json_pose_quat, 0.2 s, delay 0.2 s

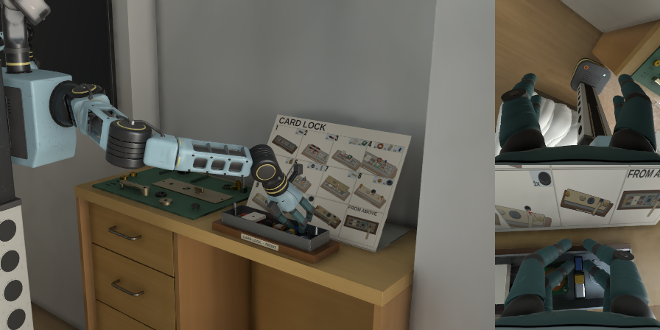R 287 -731 55, 58 -14 -80, -18 -98 4, 15, tips 19 -15 131, 19 16 131, -19 16 131, -19 -12 130. L 298 300 257, 0 0 -100, 39 -92 0, 112, tips 19 66 131, 19 -66 131, -19 -66 131, -19 66 131. Base. Camera -998 -1408 613, 81 52 -27, 54 -84 0
{"right": {"position": [0.287, -0.731, 0.055], "rotation": [0.048, 0.946, -0.079, 0.310], "gripper": 0.015, "thumb": [0.019, -0.015, 0.131], "index": [0.019, 0.016, 0.131], "middle": [-0.019, 0.016, 0.131], "ring": [-0.019, -0.012, 0.130]}, "left": {"position": [0.298, 0.300, 0.257], "rotation": [0.001, -0.980, -0.198, -0.001], "gripper": 0.112, "thumb": [0.019, 0.066, 0.131], "index": [0.019, -0.066, 0.131], "middle": [-0.019, -0.066, 0.131], "ring": [-0.019, 0.066, 0.131]}, "base": [0.000, 0.000, 0.000]}

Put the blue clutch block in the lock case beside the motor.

{"right": {"position": [0.274, -0.727, 0.073], "thumb": [0.019, -0.016, 0.131], "index": [0.019, 0.015, 0.131], "middle": [-0.019, 0.015, 0.132], "ring": [-0.019, -0.021, 0.132]}}
